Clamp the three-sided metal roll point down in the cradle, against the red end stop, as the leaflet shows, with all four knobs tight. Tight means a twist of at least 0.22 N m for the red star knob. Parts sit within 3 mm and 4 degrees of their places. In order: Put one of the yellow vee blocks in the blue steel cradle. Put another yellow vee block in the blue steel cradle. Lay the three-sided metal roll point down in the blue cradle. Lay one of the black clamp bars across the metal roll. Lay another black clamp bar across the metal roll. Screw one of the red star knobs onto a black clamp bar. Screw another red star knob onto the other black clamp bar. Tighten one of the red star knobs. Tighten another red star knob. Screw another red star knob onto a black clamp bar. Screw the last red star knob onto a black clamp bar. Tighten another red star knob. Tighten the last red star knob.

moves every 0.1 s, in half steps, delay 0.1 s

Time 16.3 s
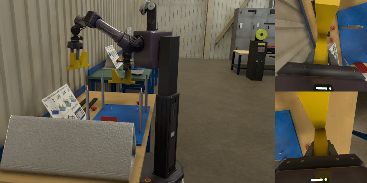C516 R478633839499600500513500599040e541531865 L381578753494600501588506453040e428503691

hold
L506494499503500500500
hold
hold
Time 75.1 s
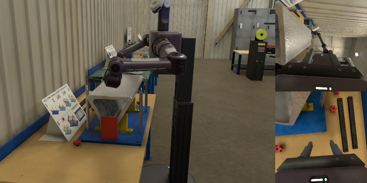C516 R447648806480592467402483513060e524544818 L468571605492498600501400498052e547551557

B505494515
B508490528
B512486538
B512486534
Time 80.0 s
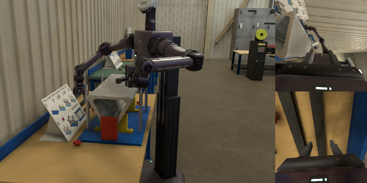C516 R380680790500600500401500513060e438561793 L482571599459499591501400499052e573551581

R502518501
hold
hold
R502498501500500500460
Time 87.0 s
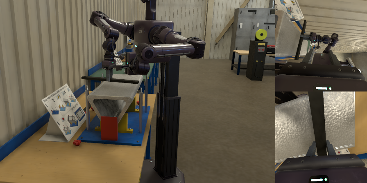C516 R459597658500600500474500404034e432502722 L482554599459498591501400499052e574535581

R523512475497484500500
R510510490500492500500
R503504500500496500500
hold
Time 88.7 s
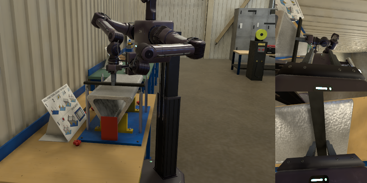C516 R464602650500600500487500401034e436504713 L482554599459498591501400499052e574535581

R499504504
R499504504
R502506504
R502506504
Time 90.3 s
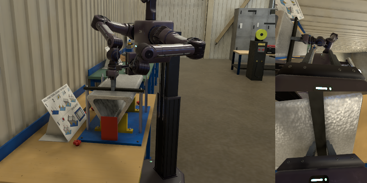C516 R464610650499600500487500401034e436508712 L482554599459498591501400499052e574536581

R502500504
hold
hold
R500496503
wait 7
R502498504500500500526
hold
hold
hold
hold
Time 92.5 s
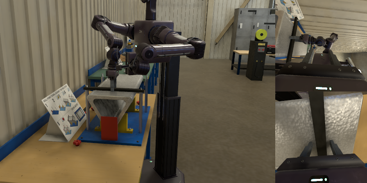C516 R464610651500600500487500401060e436508711 L482554599459498591501400499052e574535581

R499468509500502500500
R492458521500506500500
R479456539502512501500
R466464560504518501500
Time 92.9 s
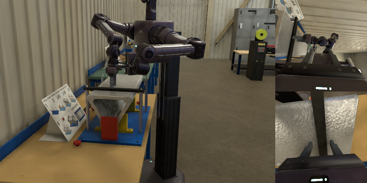C516 R463604652500600500485500401060e435505715 L482554599459498591501400499052e574536581

R455480579504526501500
R446494591504530501500e471492580
R441504598506532499500
R441512601506534499500
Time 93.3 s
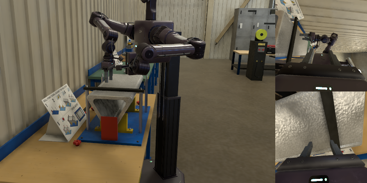C516 R453600668499600503467503406060e429502730 L482554599459498591501400499052e574536581

R441516601507534500500
R440518600507534500500
R441520598506532499500e497508585
R442520599507532498500e503508581
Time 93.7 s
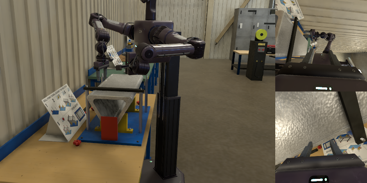C516 R438604692502600508441507419060e425505756 L482554599459498591501400499052e574535581

R442520599507532498500e507512579
R442524599505532496500e511514573
R444526598505530496500e513518567
R445528599505530496500e516520563
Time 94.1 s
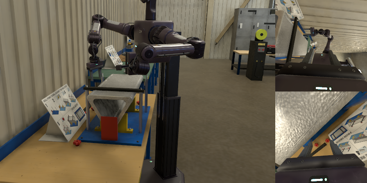C516 R427608711506599511426512434060e427507770 L482554599459498591501400499052e574535581

R448534598505528496500
R452540596505526496500
R459546597504526498500
R463552594501524498500
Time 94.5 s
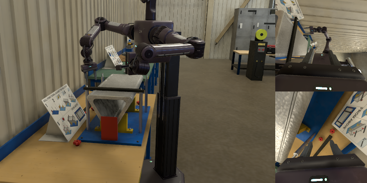C516 R414617735513598513413517455060e432513787 L482554599459498591501400499052e573535581

R470560592499520502500
R477566589498518503500e527550552
R482570586495518506500e533560554
R486576587496518509500e534550545
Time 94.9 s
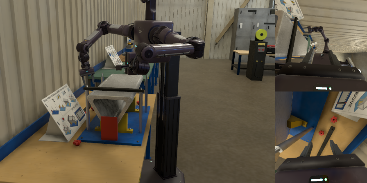C516 R408629752514598510407517467060e436520795 L482554599459499591501400499052e573535581

R490578582495518511500e534540538
R491578580495520511500e532534531
R488578581495524514500e525528523 Le497494498
R488576581495528514500
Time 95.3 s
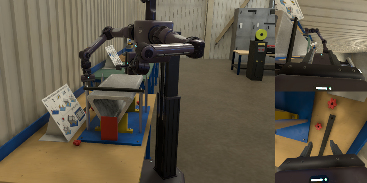C516 R405646771509600505402509481060e444530804 L482554599459499591501400499052e573534581

R486566574495532511500
R484552565496532509500
R489536546498524506500
R493518530498516503500
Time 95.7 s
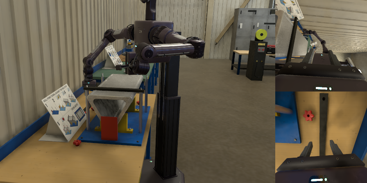C516 R402661787501600500400501503060e447535806 L482554599459499591501400499052e573535581

R498506513499508502500
hold
hold
hold
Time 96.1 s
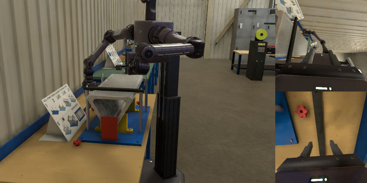C516 R400664791500600500401500511060e447537806 L482554599459499591501400499052e573535581

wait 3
R501500498
R502500497
hold
hold
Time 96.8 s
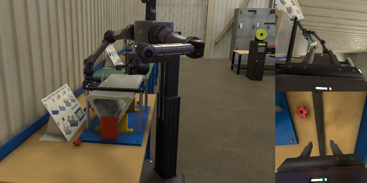C516 R400664791500600500401500511060e447537806 L482554599459499591501400499052e573535581

R502500501
R502508501
R503520500
R501534498
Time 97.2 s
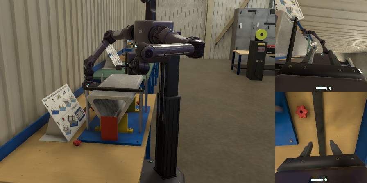C516 R401666791500600500401500511060e446537805 L482554599459499591501400499052e573535581

R503546500
R502550501
R502546501
R502542501
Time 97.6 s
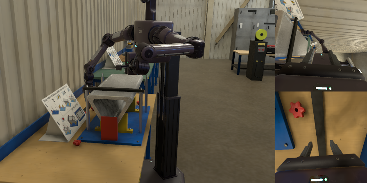C516 R401676791500600500401500511060e443543801 L482554599459499591501400499052e573535581

R503538500
R503528500
R502516501
R500506500
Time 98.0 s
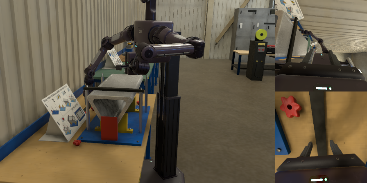C516 R401683790500600500401500511060e442550796 L482554599459499591501400499052e573535581

hold
hold
R503500502502500501460
R502500501502500501460
R502498501500500500460
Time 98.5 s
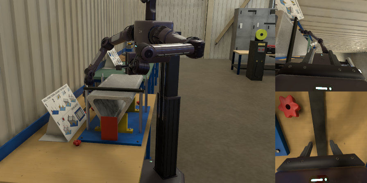C516 R401684790500600500401500511060e442550795 L482554599459499591501400499052e573535581

R502498501500500500460
R502498501500500500460
hold
R502496501
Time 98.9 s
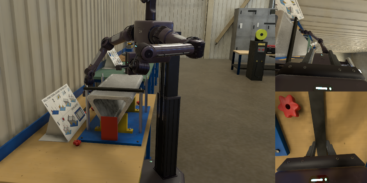C516 R401684790500600500401500511034e442550795 L482554599459499591501400499052e573535581

R502480501e496482505
R502456501
R500434500
R501424498
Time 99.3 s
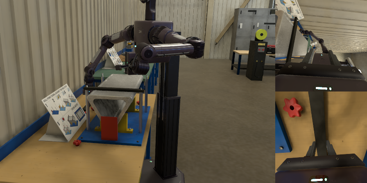C516 R401678791500600500401500511034e442547798 L482554599459499591501400499052e573535581

R500430500
R500446500
R503470500
hold
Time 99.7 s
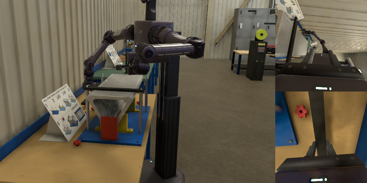C516 R401665791500600500401500511034e446538805 L482554599459499591501400499052e573535581

hold
hold
hold
B500500499
B500499489
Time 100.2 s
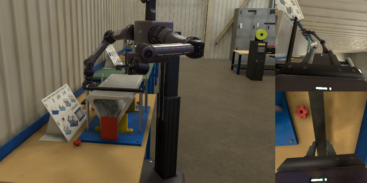C516 R401665791500600500401500511034e446537806 L482554599459499591501400499052e573535581

B499497472
B498495455
B498494446
B498495447
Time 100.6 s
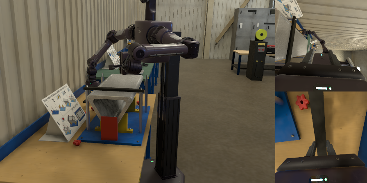C516 R410665805500600500402500521034e459537818 L471554606468498595501400499052e558535579

B498496455
B499497471
B500498487
B500498486
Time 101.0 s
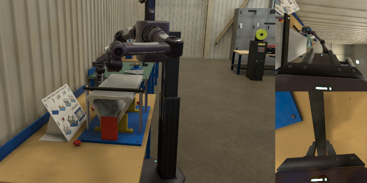C516 R422666821500600500405500532034e470537826 L460554617479499598501400499052e546535579

B499497470
B499495453
B499494445
B499494448
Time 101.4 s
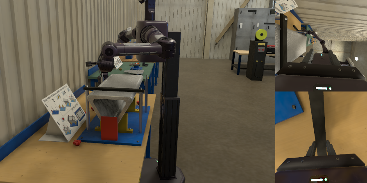C516 R432665830500600501408500540034e480537832 L453555623487498599500400498052e535535580

B499495459
B500497477
B500499488
B500499482
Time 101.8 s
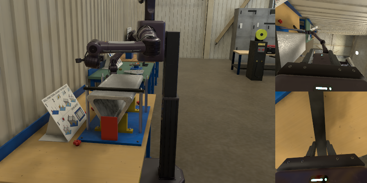C516 R448666846500600500414500551034e496537840 L443554639500499600500400499052e519535583

B500497464
B501495450
B501493446
B500494451
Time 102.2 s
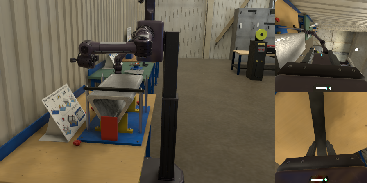C516 R461665854500600501419500559034e508537845 L435555647510498600500400498052e506535586

B500496463
B500498482
R499490492 B500499488
B501498477
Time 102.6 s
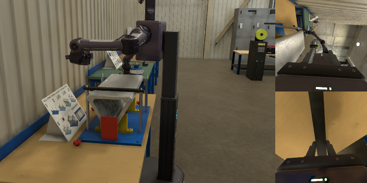C516 R478666865500600500427500568034e524537849 L429554663521499598500400499052e492535593

B502496459
B502494449
B501493447
B501494454
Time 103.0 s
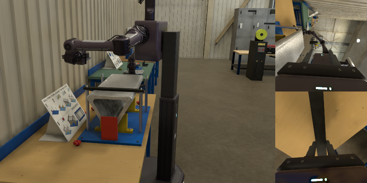C516 R497665872500600500436500577034e543537852 L422554678533498594500400499052e474535603

B501497469
B501499486
B501499487
B501498472
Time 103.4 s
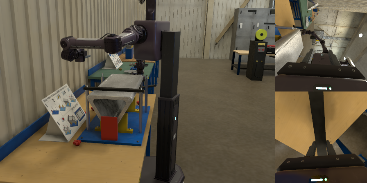C516 R510666877500600500442500582034e551537852 L421554690541499591500400499052e467535608

B502496455
B503494446
B503494447
B502495457
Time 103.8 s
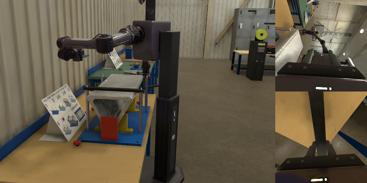C516 R528665879500600500452500588034e567537851 L417554704552498586499400499052e454535619

B501497473
hold
hold
hold
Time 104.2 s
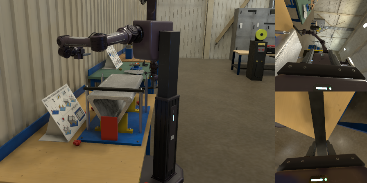C516 R544666882500600500461500592034e579537849 L417554718559499581500400499052e445535628

hold
hold
hold
hold
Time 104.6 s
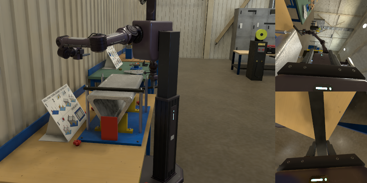C516 R542665881500600500460500592034e578537849 L416554716559499581499400499052e446535628

hold
hold
hold
R500492497500496500500
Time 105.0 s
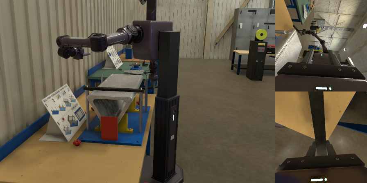C516 R543665881500600500460500592034e578537849 L416554716559499581499400499052e446535628

R498486493500492500500
R491476486500480500500
R482464474500466500500
R467450456500450500500
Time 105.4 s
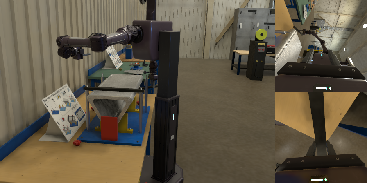C516 R541662879500600500449500586034e580535849 L416554717559499581499400499052e446535628

R454440441500438500500
R444432431499434502500
R440430426499432502500
R438430422499430502500
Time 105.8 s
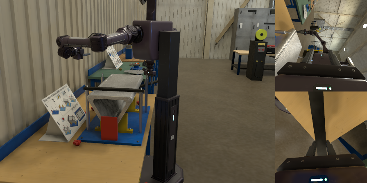C516 R532651868500600500419500558034e584531848 L416554716559499581499400499052e446535628

R439432421500430500500e481482509
R439432421500432500500
R439432421497432500500
R443434419497430500500
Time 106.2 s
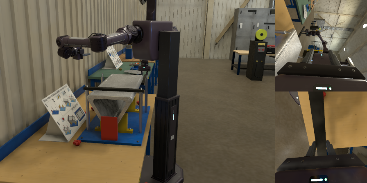C516 R518636851500600501400500507034e581528849 L416554716559499581499400499052e446535628

R445436415500432500500
R448438412500436500500e431476514
R450438409500438500500e426470513
R455440405500442500500e418476507
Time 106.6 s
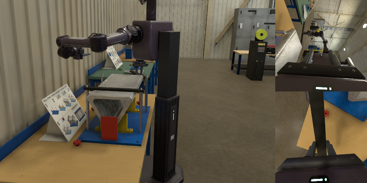C516 R505623833500600500410500456034e570524852 L416554716559499581499400499052e446536628

R459444401499446502500e414476502
R464448397499452502500e403464494
R467450396499458502500e394448482
R468456395500464500500e388436470
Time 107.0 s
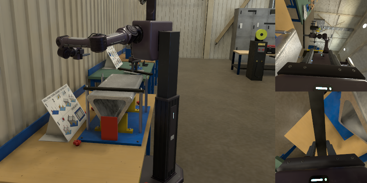C516 R494609808500600500440500420034e545514851 L416554716559498581499400499052e446535628

R471458394500468500500e389442459
R472460393499470502500e396456449
R472462393499472502500
R473466391499476502500
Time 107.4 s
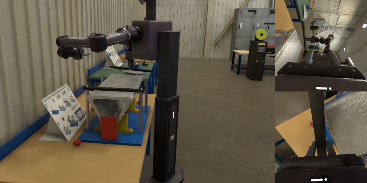C516 R488602788500600500459500409034e527505844 L416554716559498581499400499052e446535628

R471470390499478502500e410460420
R472480393500478500500e416460409
R473490398500478500500e427482414
R479504417499482502500e442504430
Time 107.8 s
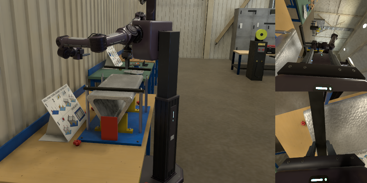C516 R480597761500600501478500403034e502498822 L416554716559498581499400499052e446535628

R485516442499486502500e457512447
R495520469499492502500e474514468
R500516490499496502500e487510483
R501506498
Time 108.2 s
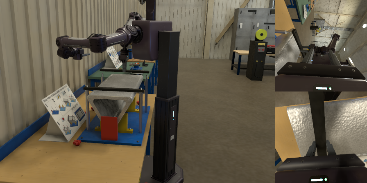C516 R477600749500600500487500401034e496500814 L416554716559498581499400499052e446536628

hold
hold
R503496500
hold
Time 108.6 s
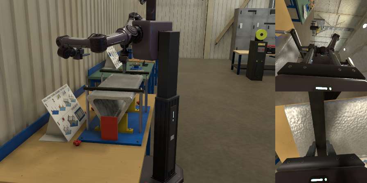C516 R477601749499600500487500401034e495500814 L416554716559498581499400499052e446536628

hold
hold
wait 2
R506496502
hold
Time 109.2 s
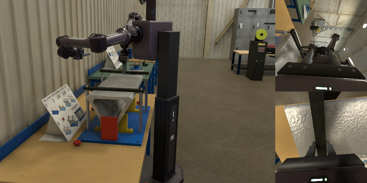C516 R477601749499600500487500401034e495500814 L416554716559498581499400499052e446536628

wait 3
R503498500
R503502500501500498500
R503504500
R503506500
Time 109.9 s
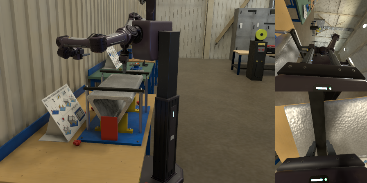C516 R477602749500600500487500401034e495501814 L416554716559498581499400499052e446536628

R504506501
R504506501
R504506501
R504508501
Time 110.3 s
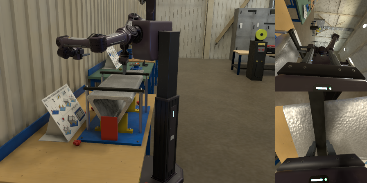C516 R477604749500600500487500401034e494502813 L416554716559498581499400499052e446536628

R503508500
R503506500
R504506501
R504506501
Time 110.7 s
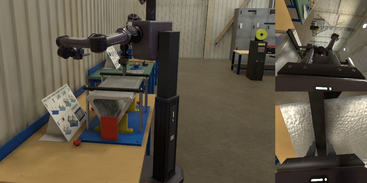C516 R477607749500600500487500401034e493504813 L416554716559498581499400499052e446536628

R503506500
R503506500
R503506500
R504506501
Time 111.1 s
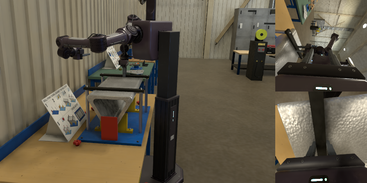C516 R477609749500600500487500401034e493505812 L416554716559498581499400499052e446536628

R504502501500500500500
hold
R504498501
hold
hold
R503502500500500500526
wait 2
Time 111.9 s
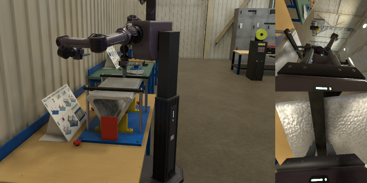C516 R477610749500600500487500401034e493506812 L416554716559498581499400499052e446536628

hold
hold
hold
hold
